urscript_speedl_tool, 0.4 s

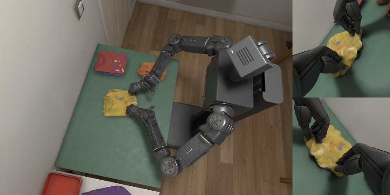R -12 1120 451, -14 99 -3, -97 -14 -19, 0, tips 13 31 105, 18 44 106, 1 45 105, -11 39 102, -23 40 92. L -11 1135 336, -7 100 5, 80 9 -59, 2, tips 13 -44 103, 17 -59 105, 3 -57 105, -10 -51 102, -23 -53 92. Base. Camera 1155, 6 93 36, 100 -7 0

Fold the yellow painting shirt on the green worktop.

speedl(in_tool([-0.004, 0.003, -0.028, 0.00, 0.00, 0.00]), a=5) # right
rq_move(255) # right
set_thumb([0.000, 0.000, 0.000]) # right
set_index([0.000, 0.000, 0.000]) # right
set_middle([0.000, 0.000, 0.000]) # right
set_ring([0.000, 0.000, 0.000]) # right
set_little([0.000, 0.000, 0.000]) # right
speedl(in_tool([-0.015, -0.017, -0.049, 0.09, -0.01, -0.02]), a=5) # left
rq_move(255) # left
set_thumb([0.000, 0.000, 0.000]) # left
set_index([0.000, 0.000, 0.000]) # left
set_middle([0.000, 0.000, 0.000]) # left
set_ring([0.000, 0.000, 0.000]) # left
set_little([0.000, 0.000, 0.000]) # left
set_base([0.000, 0.000, 0.000])
